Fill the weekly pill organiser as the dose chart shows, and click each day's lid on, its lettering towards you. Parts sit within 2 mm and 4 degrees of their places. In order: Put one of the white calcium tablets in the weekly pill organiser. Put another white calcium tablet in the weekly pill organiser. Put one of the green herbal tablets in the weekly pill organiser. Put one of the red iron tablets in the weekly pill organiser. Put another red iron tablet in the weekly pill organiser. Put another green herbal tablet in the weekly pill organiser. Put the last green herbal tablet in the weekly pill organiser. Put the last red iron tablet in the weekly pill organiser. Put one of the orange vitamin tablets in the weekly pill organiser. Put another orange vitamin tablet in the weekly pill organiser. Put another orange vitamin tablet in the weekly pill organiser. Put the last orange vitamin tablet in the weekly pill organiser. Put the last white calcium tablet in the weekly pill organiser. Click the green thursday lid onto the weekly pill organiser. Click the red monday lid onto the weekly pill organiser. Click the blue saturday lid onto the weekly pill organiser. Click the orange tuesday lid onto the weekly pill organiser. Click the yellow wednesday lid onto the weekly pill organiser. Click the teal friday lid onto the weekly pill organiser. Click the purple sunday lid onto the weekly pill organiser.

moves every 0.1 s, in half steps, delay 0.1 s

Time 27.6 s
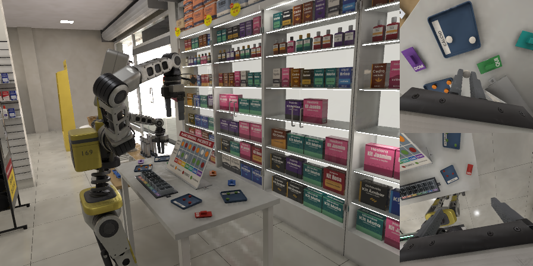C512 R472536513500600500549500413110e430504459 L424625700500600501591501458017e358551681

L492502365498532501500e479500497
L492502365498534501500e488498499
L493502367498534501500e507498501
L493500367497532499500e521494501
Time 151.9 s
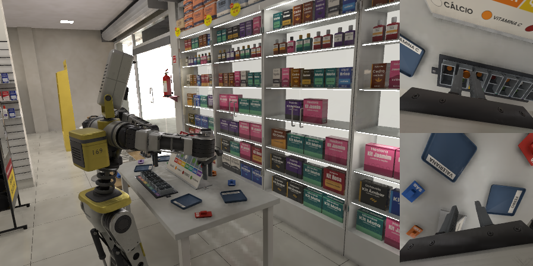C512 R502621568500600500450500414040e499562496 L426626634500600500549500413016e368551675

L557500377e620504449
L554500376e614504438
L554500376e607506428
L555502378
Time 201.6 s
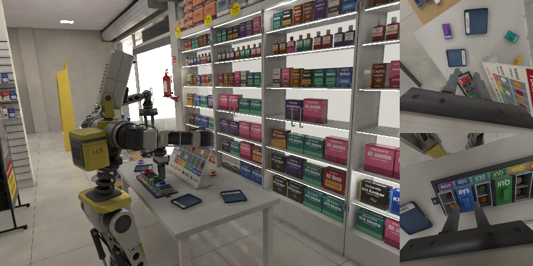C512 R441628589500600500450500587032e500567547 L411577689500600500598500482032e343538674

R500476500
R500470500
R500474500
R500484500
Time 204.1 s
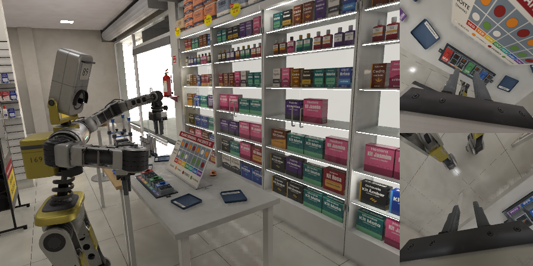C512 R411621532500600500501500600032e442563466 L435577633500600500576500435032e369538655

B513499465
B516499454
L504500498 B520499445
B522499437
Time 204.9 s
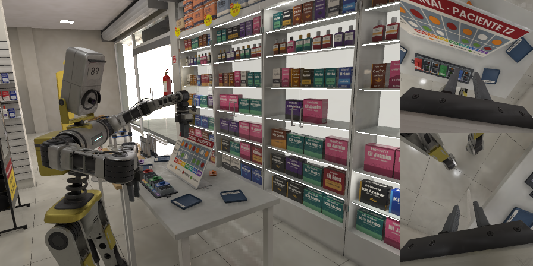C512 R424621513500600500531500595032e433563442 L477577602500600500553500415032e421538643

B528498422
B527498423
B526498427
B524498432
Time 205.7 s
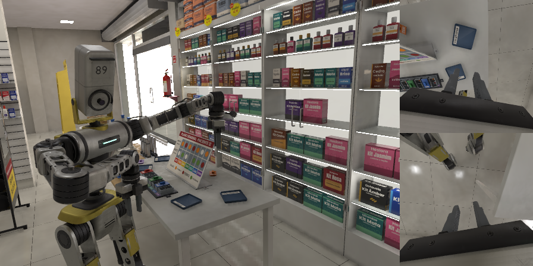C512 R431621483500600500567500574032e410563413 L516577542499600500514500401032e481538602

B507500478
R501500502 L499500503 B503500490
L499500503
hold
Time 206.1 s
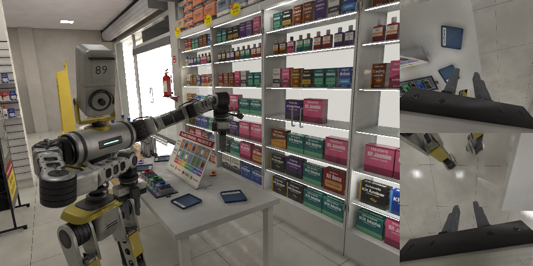C512 R430622477500600500572500569032e405563410 L520577531500600500507500400032e489538594

hold
hold
L480508519500486500500
L460518540500468500500
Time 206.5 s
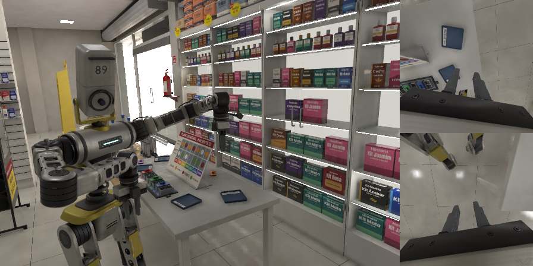C512 R430622478500600500572500570032e405563410 L520577532500600500507500400032e488538594

L444526557499444503500
L438532567499428503500
L443534574499420503500
L456532576500416504500
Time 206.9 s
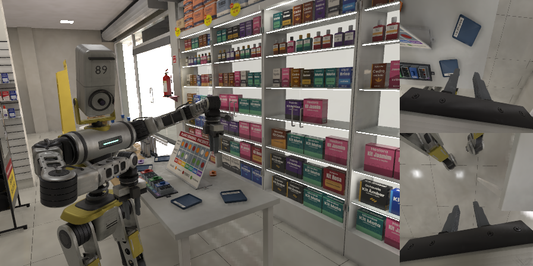C512 R430622478500600500572500570032e405563410 L509582543499600500543500410032e483543608

L478532576500414504500
L501530573502416504500
L525526568502416504500
L541520560503416505500
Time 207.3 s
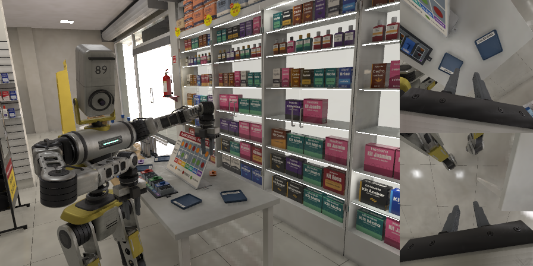C512 R430621478500600500572500570032e405563410 L504589559498600498588501452032e472551622

L554516549503416505500
L561512541502416504500
L563510536502416504500
L563510536504418504500e512492487
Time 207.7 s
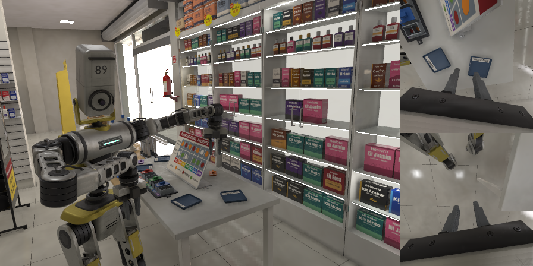C512 R430621478500600500572500570032e405563410 L514592570495600497599505513032e470553624

L560510539504418504500e512488487
L556512544504416503500
L545516549504416503500
L537518555504418504500
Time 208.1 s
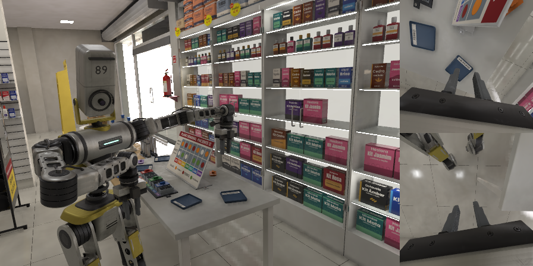C512 R430622478500600500572500570032e405563410 L527595578493600496573507568032e473552622

L526520561505418506500
L515522566505416506500
L504524570505416506500
L495524570507418505500
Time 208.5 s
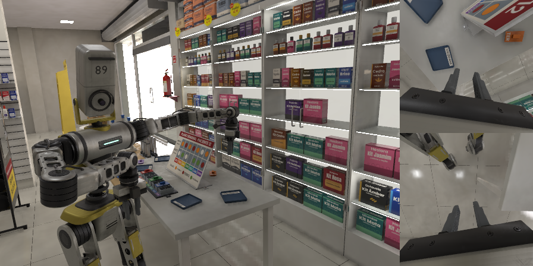C512 R431621478500600500572500570032e405563410 L533599591491600495519506598032e472553622

L483526569507418505500
L476524568507416505500
L468526570507416505500
L464526570506418508500
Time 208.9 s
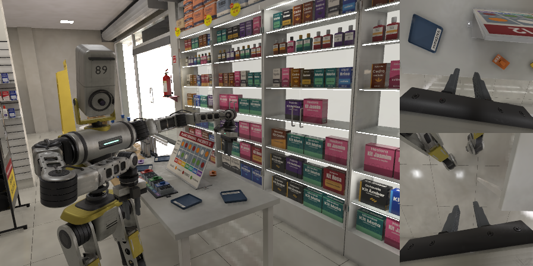C512 R431621478500600500572500570032e405563410 L530604606491599494458501591032e466556627

L460528572506418508500
L458530577509416509500e455520523
L455532583509418509500e453524522
L454532586508422507500
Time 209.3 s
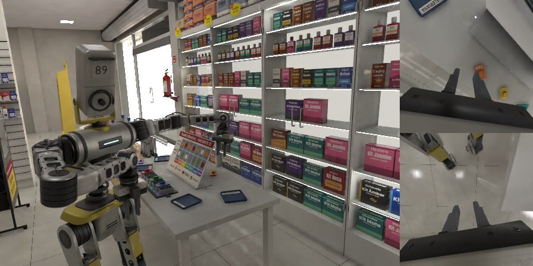C512 R430622478500600500572500570032e405563410 L522611622489599493413494549032e457560633

L459528574505440506500
L470522556504462504500
L483512533504482503500
L491506518
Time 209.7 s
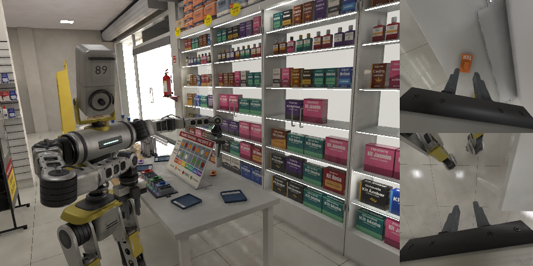C512 R430621478500600500572500570032e405563410 L514616638488599492401488506032e449563637

hold
L499500503
hold
L500500500
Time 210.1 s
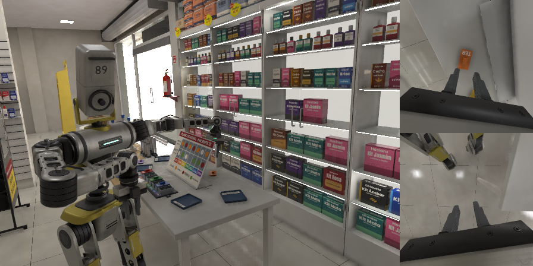C512 R430621478500600500572500570032e405563410 L512617640487599493401488503032e448563637

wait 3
Le498490501
Le501480502
Le499472503
Le499474503
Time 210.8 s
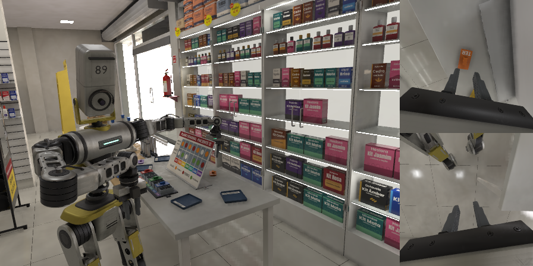C512 R431621478500600500572500570032e405563410 L512617640487599493401488504032e448561637

Le501478502
Re500500500 Le502478499
Le499474498
Le503478496
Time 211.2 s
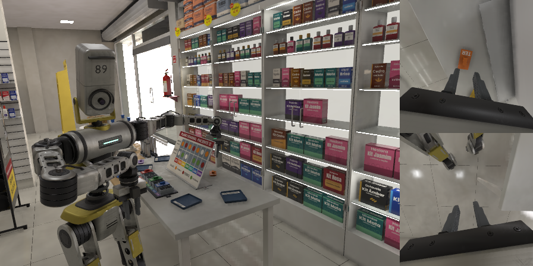C512 R430621478500600500572500570032e405563410 L513617640487599492401488504032e448556637

Le503472496
Le503474496
Le503478496
Le504478496
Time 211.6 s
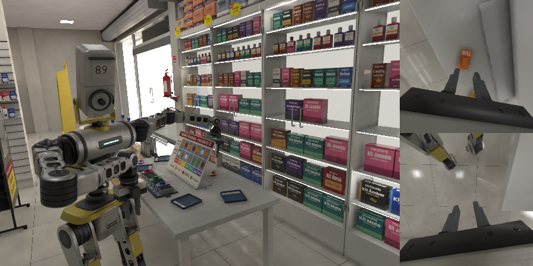C512 R431621478500600500572500570032e405563410 L512617640487599493401488504032e449551637

Le504472494
Le505472493
Le505476493
Le509474491
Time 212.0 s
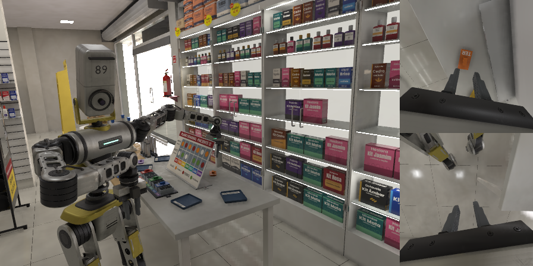C512 R430621478500600500572500570032e405563410 L513617640487599493401488504032e450545636

Le506472490
Le510472488
Le512472487
Le512470485
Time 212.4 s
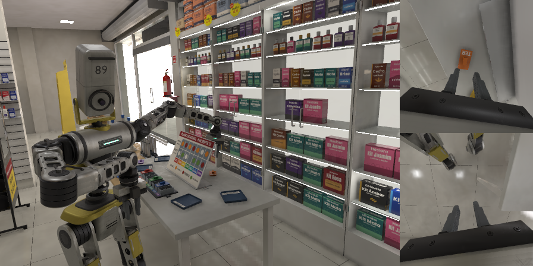C512 R431621478500600500572500570032e405563410 L513617640487599493401488504032e452540633

Le514472484
Le515472481
Le517472480
Le518470478
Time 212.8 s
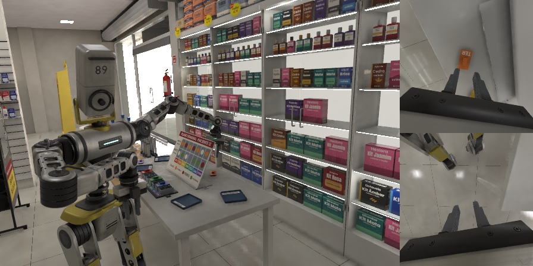C512 R430622478500600500572500570032e405563410 L513617640487599493401488504032e455534630

Le520472477
Le520474474
L500500500e522478473
Le523478470
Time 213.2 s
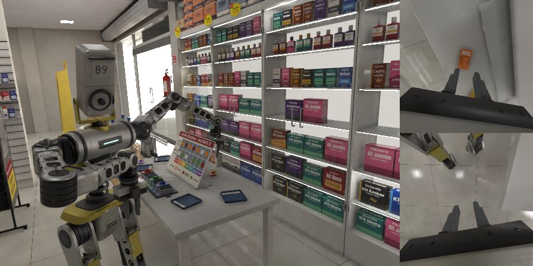C512 R430622478500600500572500570032e405563410 L513617640487599493401488503032e459528625

Le525480469
Le525482469
Le520488477
hold
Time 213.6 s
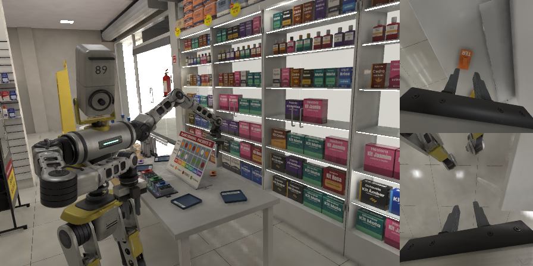C512 R431621478500600500572500570032e405563410 L513617640487599493401488504032e465524618

hold
hold
L499526498
L496550497497502499500
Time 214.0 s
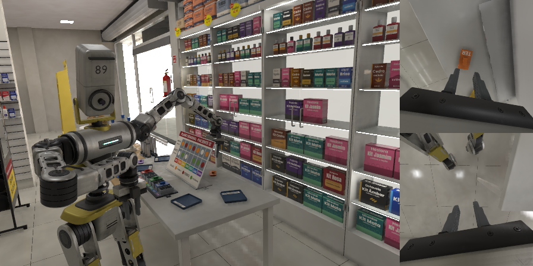C512 R430621478500600500572500570032e405563410 L513617640487599493401488504032e466523617

L496556497
L499546498
L499532498
L499518498
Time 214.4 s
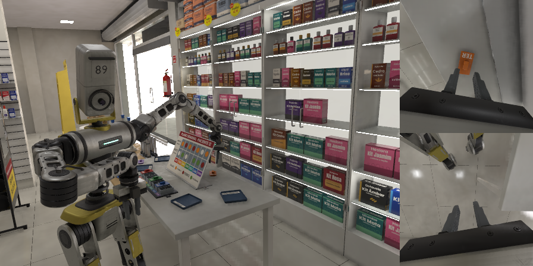C512 R430621478500600500572500570032e405563410 L512628640488599491401488505032e467529619

hold
hold
hold
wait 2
L496522497
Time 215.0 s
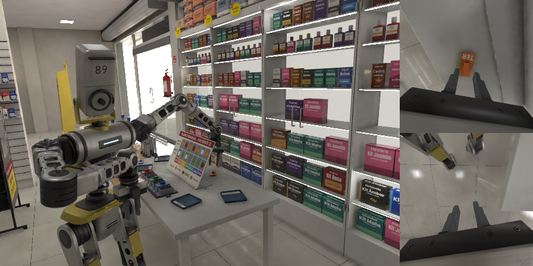C512 R430621478500600500572500570032e405563410 L512630639488599492401488505032e468530620

L496542496503498501500
L496546496
L496534497
L497522499
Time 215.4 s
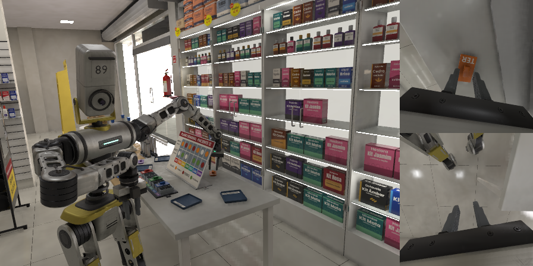C512 R431621478500600500572500570032e405563410 L511637639487599493401488504032e469534620

L499512498
hold
hold
L498500501500500500493
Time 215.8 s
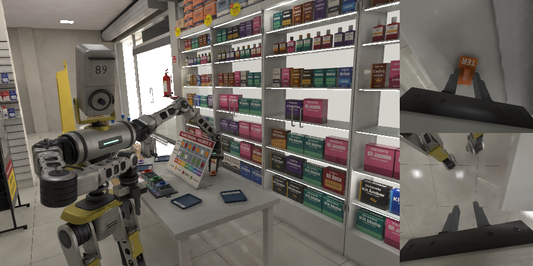C512 R431621478500600500572500570032e405563410 L511640638487599493401488504032e469536621

hold
L500500500
L502500499500500500493
hold
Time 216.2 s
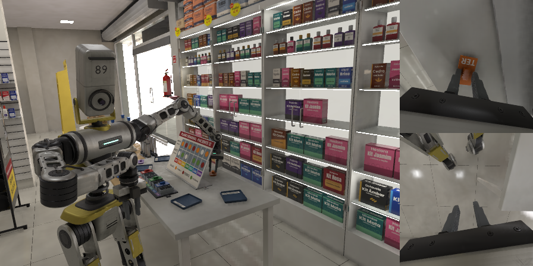C512 R430621478500600500572500570032e405563410 L511640638488599493401488504018e469536621

L500500500500500500493
hold
L498500501500500500495
hold
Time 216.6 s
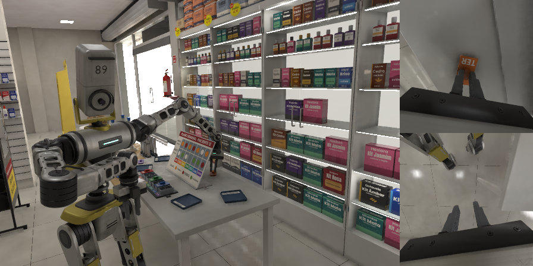C512 R430621478500600500572500570032e405563410 L511640638488599493401488504013e469536621

L500500500500500500495
hold
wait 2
L504474503
L503446510
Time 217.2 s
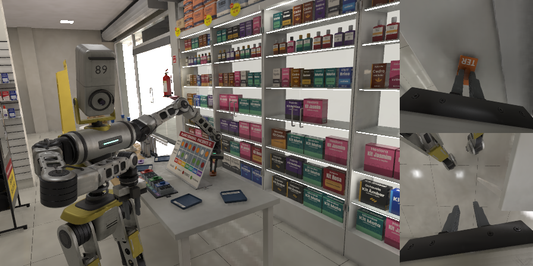C512 R431621478500600500572500570032e405563410 L511639638487599493401488504013e469536621

L494424537501504497500
L476422568504510494500
L463440595508514489500
L451466612511520486500
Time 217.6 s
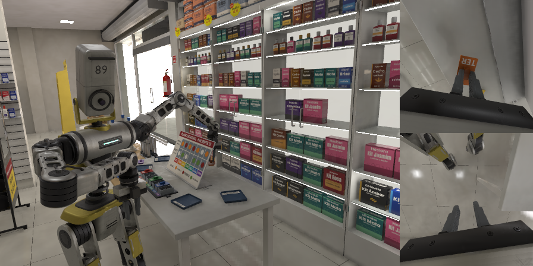C512 R431622478500600500572500570032e405563410 L508624649491599495401491508013e465528621

L449484620514524484500
L448490623518526482500
L449492622520526481500
L449494622521528483500
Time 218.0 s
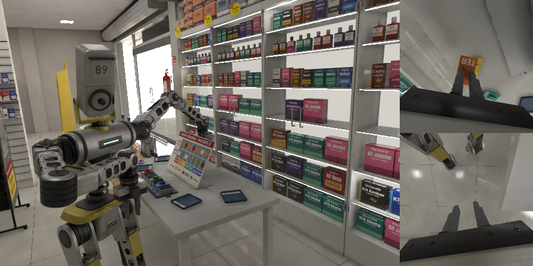C512 R431621478500600500572500570032e405563410 L497620674504600506403503525013e455526626

L448492623522528487500
L445490622521526492500
L438488617519522497500
L427488608516520501500
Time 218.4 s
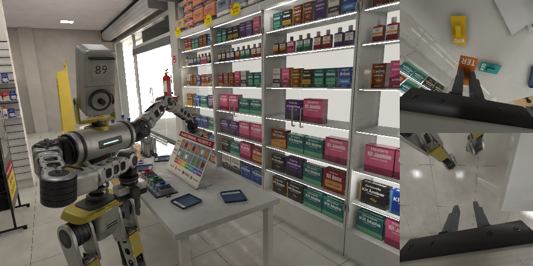C512 R430621478500600500572500570032e405563410 L486618700516597518410506544013e445532634

L410488588512518505500
L395490567507516510500
L378492534505512513500
L371494502501510515500
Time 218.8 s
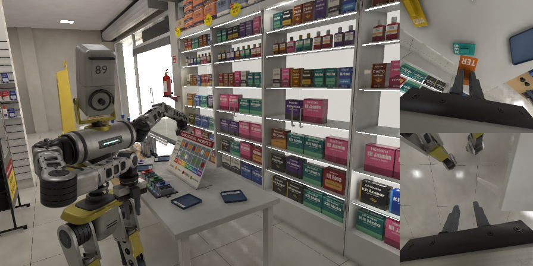C512 R430621478500600500572500570032e405563410 L466616718514596523417499556013e438542639

L371496471499508516500
L377498448496508518500
L388500429493510517500
L398504417492510515500
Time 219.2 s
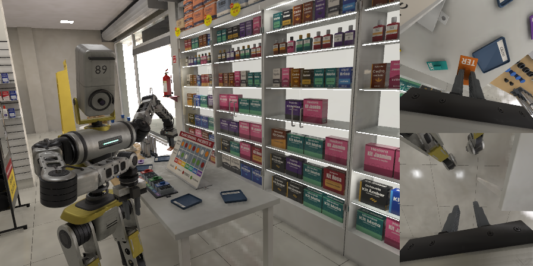C512 R430622478500600500572500570032e405563410 L439616711504598522421490561013e425530637

L409508405489512514500
L422510394488514515500
L439510383487516513500
L457512374486518512500e499446458
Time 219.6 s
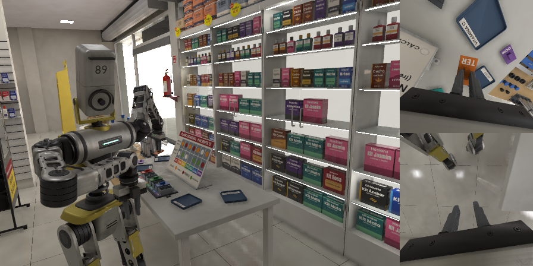C512 R430621478500600500572500570032e405563410 L420617690496599515429486569013e416516630

L476512369487520509500e527450460
L491512366486520507500e545454461
L500512368487520505500e545462464
L506514369488520504500e544470467
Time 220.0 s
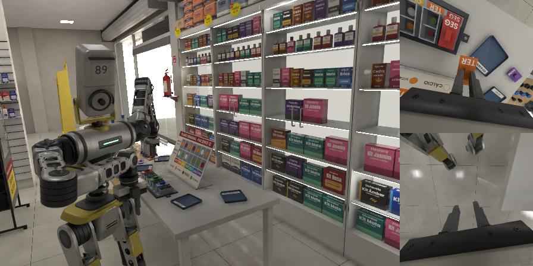C512 R431621478500600500572500570032e405563410 L416620662491599507441489580013e421505621

L507522371490516503500e537482475
L505532381492514502500e522494491
L503540418
L499542458
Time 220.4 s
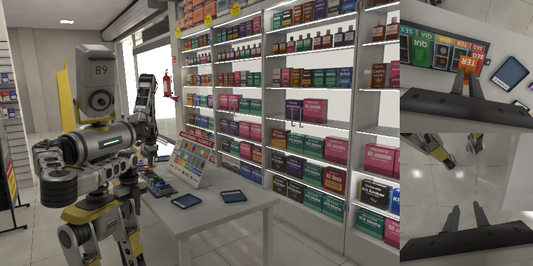C512 R431622478500600500572500570032e405563410 L417625636490599503451493587013e428501616

L497532486
L498518496
L498508501
hold
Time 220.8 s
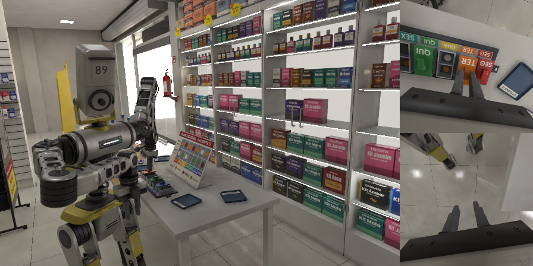C512 R430621478500600500572500570032e405563410 L416631633490599502451493587013e428505620

hold
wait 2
L501502497498500501500
L501506497497498499500
L501508497
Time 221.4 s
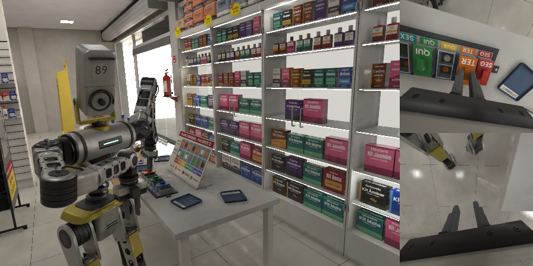C512 R430621478500600500572500570032e405563410 L416631633490599502451494587013e429505621

L500510500
L500510500
L500510500
L500512500
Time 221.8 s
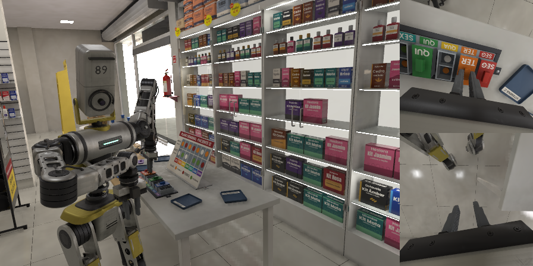C512 R430621478500600500572500570032e405563410 L416633633490600501450494587013e428507622

L500514500
L500520500
L500524500
L500524500
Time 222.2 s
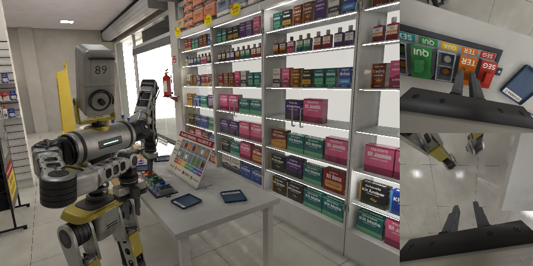C512 R430622477500600500572500570032e405563410 L416634632490600501450494586013e428508624

hold
hold
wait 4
L498512501
L498500501
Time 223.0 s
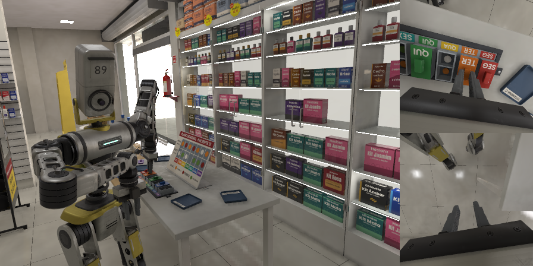C512 R430622477500600500572500570032e405563410 L416634632490600501450494586013e428508624

L498496501
L498494501
hold
hold
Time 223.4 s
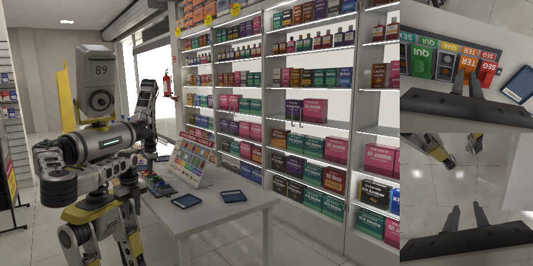C512 R431621478500600500572500570032e405563410 L416634632490600501450494587013e428508623

L501498502
hold
hold
hold
L498504501
